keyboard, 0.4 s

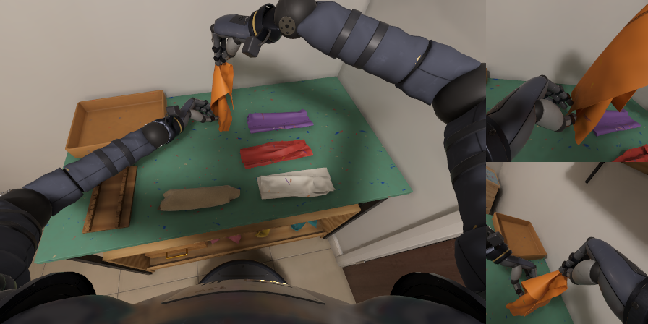R -59 318 502, -32 92 23, -78 -39 49, 0, tips 12 46 124, 21 47 125, 1 51 127, -13 47 122, -28 49 109. L -99 525 524, 83 49 27, 20 18 -96, 15, tips 15 -29 124, 21 -59 126, 4 -59 126, -13 -62 122, -28 -64 109. Base. Head 0 58. Camera 1410, 0 85 53, 100 0 0

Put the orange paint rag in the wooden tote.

L> x15 thumb 0 -6 0 index 0 8 -1 middle 0 7 -1 ring 0 7 0 little 0 6 0
